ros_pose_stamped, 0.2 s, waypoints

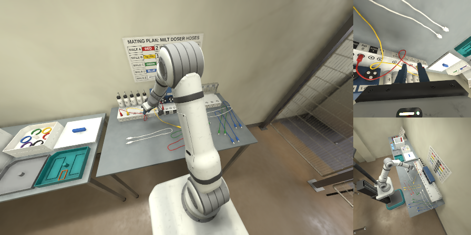R 626 154 172, 34 41 -84, -55 82 17, 28. Base. Head -17 47. Camera 0 126 747, 65 -20 -73, -29 -96 0
pose: {position: {x: 0.6261, y: 0.1541, z: 0.1720}, orientation: {x: -0.259, y: 0.925, z: 0.158, w: 0.229}}
gripper: {position: 0.0277}
base: {forward: 0.0000, left: 0.0000, turn_left: 0.000}
head: {pan: -0.299, tilt: 0.821}

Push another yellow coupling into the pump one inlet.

pose: {position: {x: 0.6118, y: 0.1130, z: 0.1617}, orientation: {x: -0.333, y: 0.924, z: 0.146, w: 0.121}}
base: {forward: -0.0001, left: 0.0000, turn_left: 0.000}
head: {pan: -0.298, tilt: 0.818}
